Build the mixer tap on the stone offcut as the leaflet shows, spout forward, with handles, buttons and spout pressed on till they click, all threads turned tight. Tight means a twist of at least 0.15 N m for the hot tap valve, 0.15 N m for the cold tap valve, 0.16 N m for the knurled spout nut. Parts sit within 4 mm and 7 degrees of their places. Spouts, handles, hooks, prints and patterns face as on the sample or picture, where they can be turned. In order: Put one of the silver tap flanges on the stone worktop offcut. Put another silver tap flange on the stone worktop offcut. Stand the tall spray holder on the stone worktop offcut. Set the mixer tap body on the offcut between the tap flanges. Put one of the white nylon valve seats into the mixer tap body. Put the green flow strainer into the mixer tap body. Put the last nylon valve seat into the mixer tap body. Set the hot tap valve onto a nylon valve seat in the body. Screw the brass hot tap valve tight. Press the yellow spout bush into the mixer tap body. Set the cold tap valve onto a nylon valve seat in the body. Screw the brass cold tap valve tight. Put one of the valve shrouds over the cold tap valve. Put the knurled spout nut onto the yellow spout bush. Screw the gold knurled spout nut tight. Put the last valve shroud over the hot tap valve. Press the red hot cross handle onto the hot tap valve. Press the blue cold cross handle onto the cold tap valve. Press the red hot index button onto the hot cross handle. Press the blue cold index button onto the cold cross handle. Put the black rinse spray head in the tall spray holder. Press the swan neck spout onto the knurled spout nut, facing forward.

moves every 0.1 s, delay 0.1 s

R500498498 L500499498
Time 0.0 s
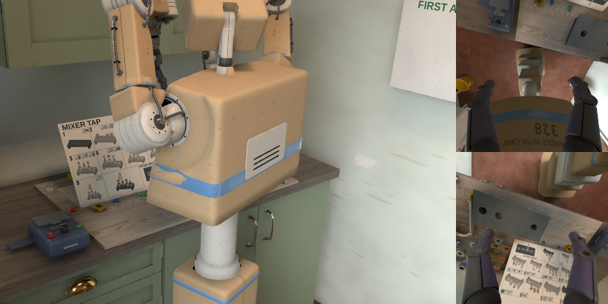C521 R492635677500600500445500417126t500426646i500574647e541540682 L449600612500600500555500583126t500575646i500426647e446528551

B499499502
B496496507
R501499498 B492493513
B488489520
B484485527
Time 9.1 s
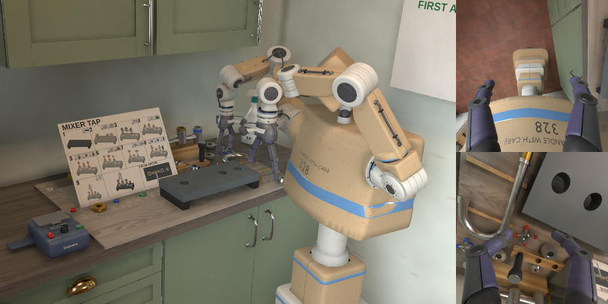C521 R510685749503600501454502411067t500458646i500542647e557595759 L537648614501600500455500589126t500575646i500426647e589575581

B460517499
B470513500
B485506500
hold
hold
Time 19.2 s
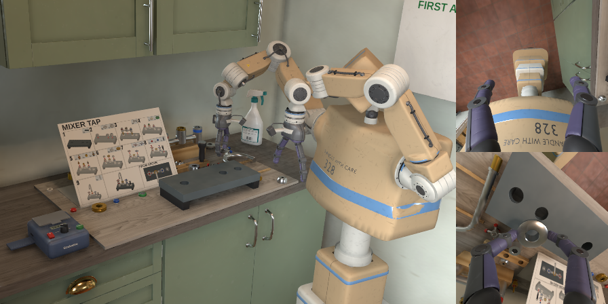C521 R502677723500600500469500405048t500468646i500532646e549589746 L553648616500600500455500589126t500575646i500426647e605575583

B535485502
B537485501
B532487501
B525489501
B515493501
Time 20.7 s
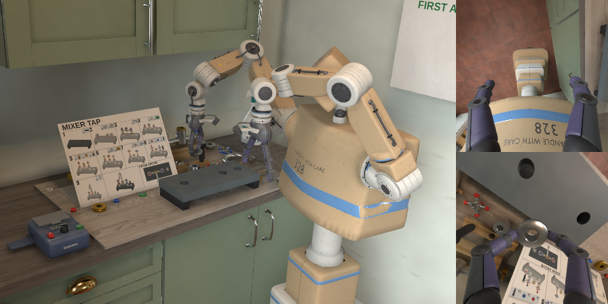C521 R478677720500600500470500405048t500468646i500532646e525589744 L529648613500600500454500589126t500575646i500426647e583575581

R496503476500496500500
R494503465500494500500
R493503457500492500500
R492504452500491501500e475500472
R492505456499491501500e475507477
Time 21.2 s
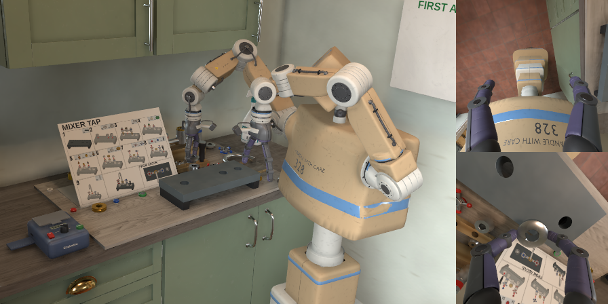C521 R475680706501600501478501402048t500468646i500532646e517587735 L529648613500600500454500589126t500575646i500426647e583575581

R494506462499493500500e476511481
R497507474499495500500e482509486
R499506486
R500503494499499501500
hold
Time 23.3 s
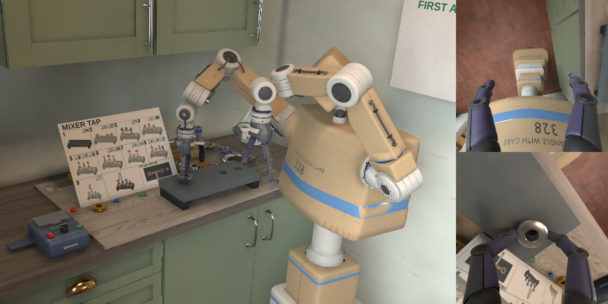C521 R471689688500600500490500401048t500468646i500532646e504595726 L529648613500600500454500589126t500575646i500426647e583575581

R501504500
R501504500
R502503499
R502503499
R502503500
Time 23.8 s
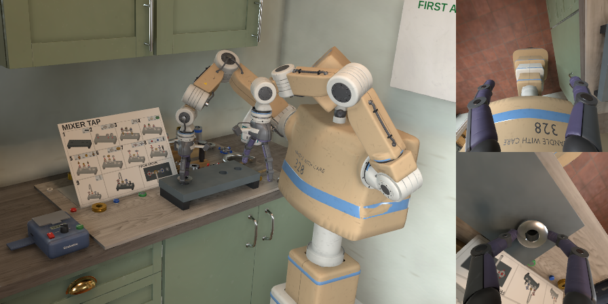C521 R471692688500600500490500401048t500468646i500532646e503596726 L529648613500600500454500589126t500575646i500426647e583575581

R501503500
R501502500
R502498500
hold
hold
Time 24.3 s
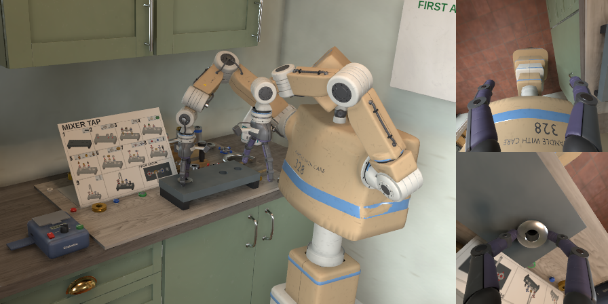C521 R471694688500600500490500401048t500468646i500532646e502597726 L529648613500600500454500589126t500575646i500426647e583575581

R501498499
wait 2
Rt500513497
Rt500506499i500491498
Rt500499500i500501500
Rt500498500i500502500
Rt500496500i500504500
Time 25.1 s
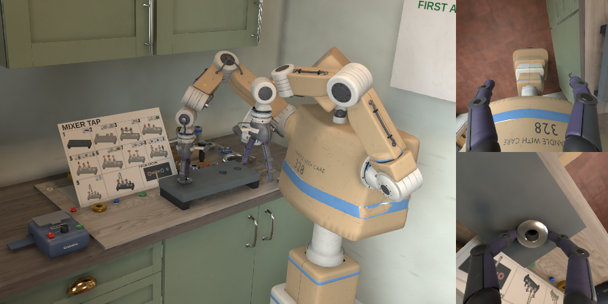C521 R471694688500600500490500401050t500466646i500533646e502597725 L529648613500600500454500589126t500575646i500426647e583575581

Rt500496500i500504500
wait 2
Rt500499500
R502495500i500501500
R502489500t500499500i500502500
R505484507500502500500t500496500i500505500
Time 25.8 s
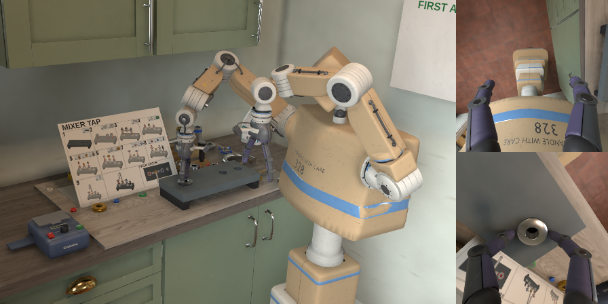C521 R471693688500600500490500401059t500462646i500537646e503597726 L529648613500600500454500589126t500575646i500426647e583575581

R511482519500505501500
R517484533500510501500
R521489543500514501500
R523494547499516501500e530513544
R524496548499518502500e536510539
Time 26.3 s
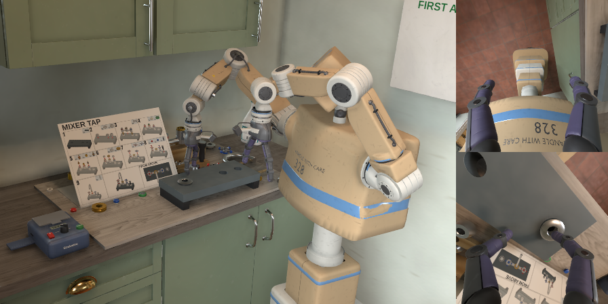C521 R477686701498600499476499403067t500458646i500542646e512597740 L529648613500600500454500589126t500575646i500426647e583575581

R523497547500520502500e540502530
R524498548500521501500e545493522
R524499550499521501500e547492517
R523499550499521501500e545496514
R523500550499520501500
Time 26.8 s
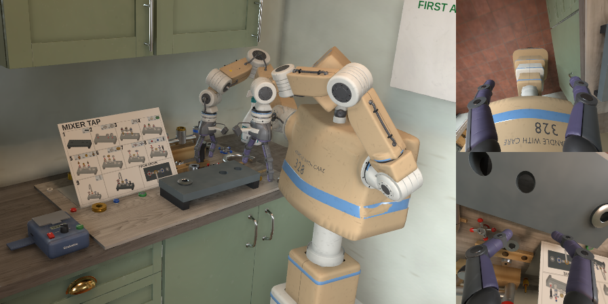C521 R488685727494600497443494418067t500458646i500542646e536598757 L529648613500600500454500589126t500575646i500426647e583575581

R522500549499518501500e539504510
R520500547499516501500e533505507
R519501544499514501500
R515501534500510500500
R510500523501505500500
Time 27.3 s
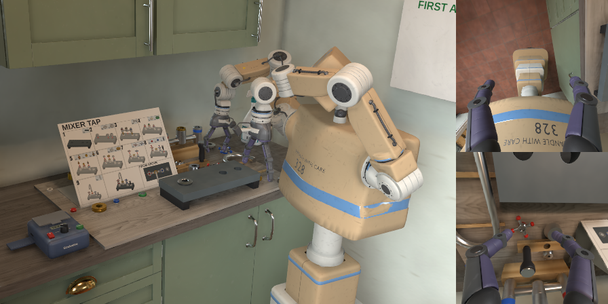C521 R498686753491599495420490440067t500458646i500542646e557600762 L529648613500600500454500589126t500575646i500426647e582575581

R505499512501502500500
hold
hold
hold
B497498500
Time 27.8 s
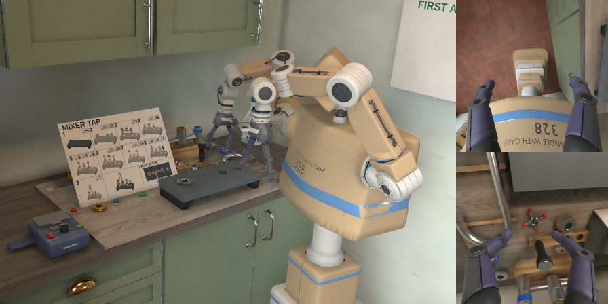C521 R501687760491599496417490444067t500458646i500542646e560600762 L529648613500600500454500589126t500575646i500426647e582575581

B489491500
B479484500
B472479500
B470477500
B473480499
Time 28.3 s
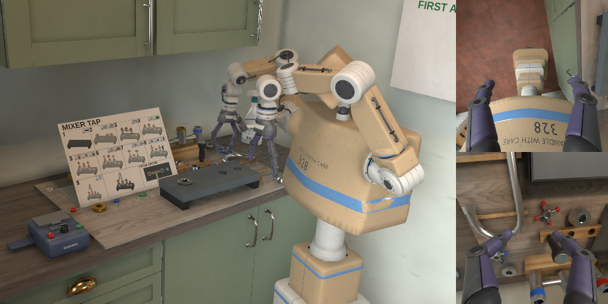C521 R506687771491599496417490444067t500458646i500542646e564600771 L535648625500600500454500589126t500575646i500426647e587575591

B481486499
B491494500
hold
hold
R500499500
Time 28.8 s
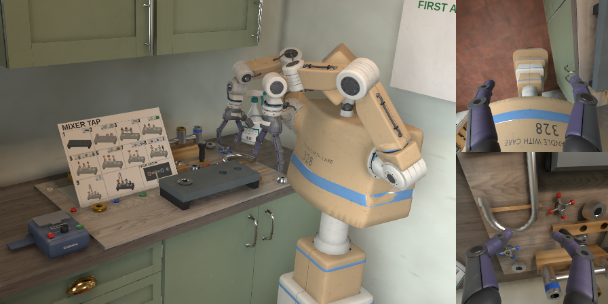C521 R510686778490599497417490444067t500458646i500542646e569599780 L538648631500600500454500589126t500575646i500426647e591575599

hold
hold
hold
hold
R502500504500501500500
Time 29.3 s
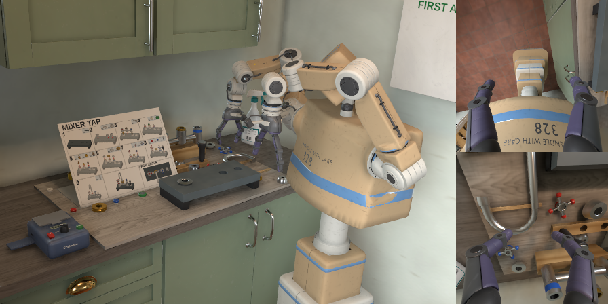C521 R510687778491599496417490444067t500458646i500542646e569600780 L538648632500600500454500589126t500575646i500426647e591575599

R502502512500502500500
R502504523500503499500
R501506533500506498500
R498508541501509498500
R495508545501510498500
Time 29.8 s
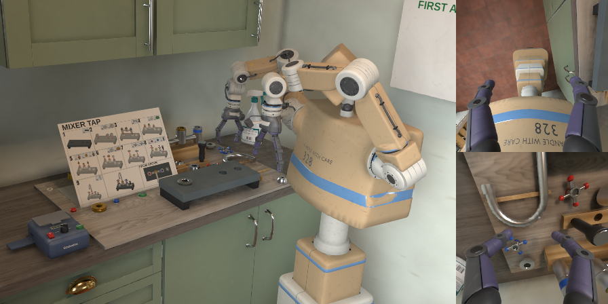C521 R510690790493600496413492451067t500458646i500542646e567601781 L538648632500600500454500589126t500575646i500426647e591575599

R490508547501512497500
R485506545502512497500
R479505542502512497500
R475504537502511497500
R475504528502509498500
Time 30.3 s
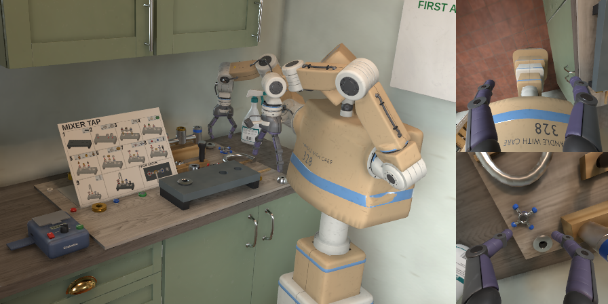C521 R501694814498600498405498470067t500458646i500542646e548607781 L538648632500600500454500589126t500575646i500426647e591575599

R478504520502507499500
R481504515501505500500
R486505509501503500500
R492506504501502500500e490511497
R497503501
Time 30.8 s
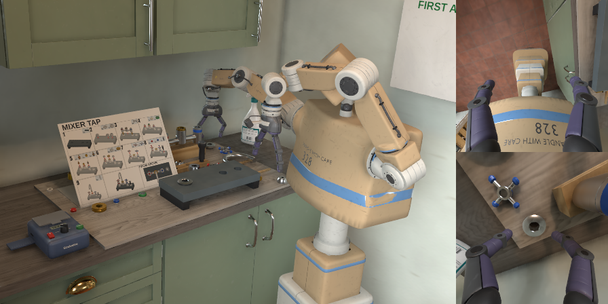C521 R490697823501600500402501480067t500458646i500542646e525619774 L538648632500600500454500589126t500575646i500426647e591575599

hold
hold
R502499498500500501500
hold
L502499500
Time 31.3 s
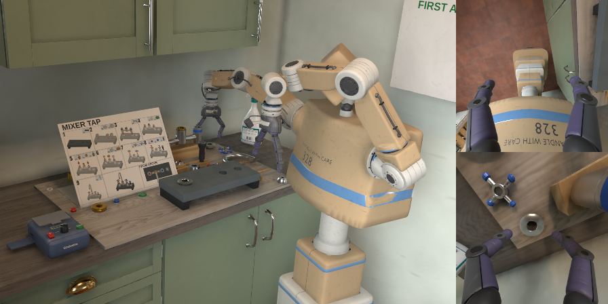C521 R489698824500600500402500480067t500458646i500542646e525619774 L538648632500600500454500589126t500575646i500426647e591575599

hold
hold
R503497498
hold
R503498498
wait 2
R503503498
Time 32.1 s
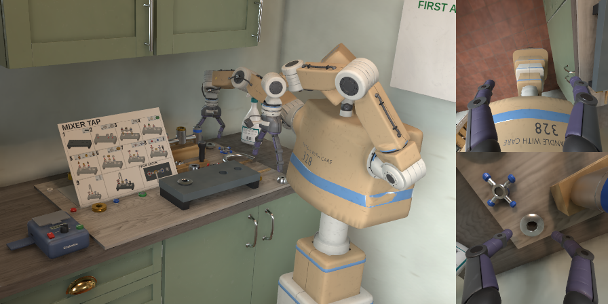C521 R489698823500600500402500480067t500458646i500542646e525619774 L538648632500600500454500589126t500575646i500426647e591575599

R503509498t500505500i500495500
R502514498
R502518498t500501500i500499500
R503516498t500504500i500493500
R503511499t500501500i500499500
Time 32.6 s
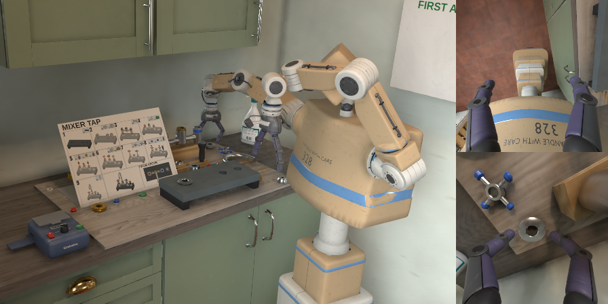C521 R489704823500600500402500480060t500462646i500538646e525622775 L538648632500600500454500589126t500575646i500426647e591575599

R503504498t500506499i500492499
R502500498t500499500i500501500
Rt500499500
Rt500504501i500496501
R503498499t500505500i500495500
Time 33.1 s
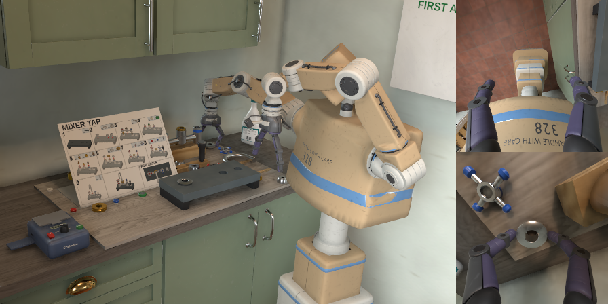C521 R489708823500600500402500480054t500464646i500535646e525624775 L538648632500600500454500589126t500575646i500426647e591575599

Rt500505500i500495500
Rt500501500i500498500
Rt500506499i500491498
Rt500511497i500483496
Rt500514496i500479494
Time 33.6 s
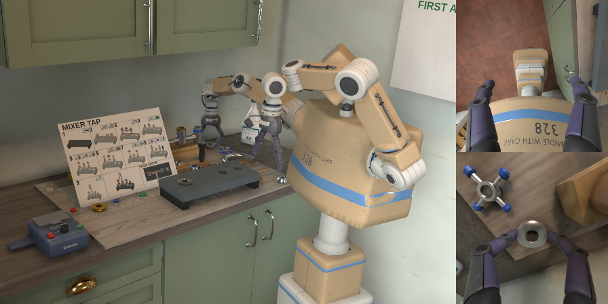C521 R489708823500600500402500480046t500468646i500531646e525624776 L538648632500600500454500589126t500575646i500426647e591575599

hold
Rt500514497i500479495
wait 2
R503493498
R503486498
R507477497499500503500
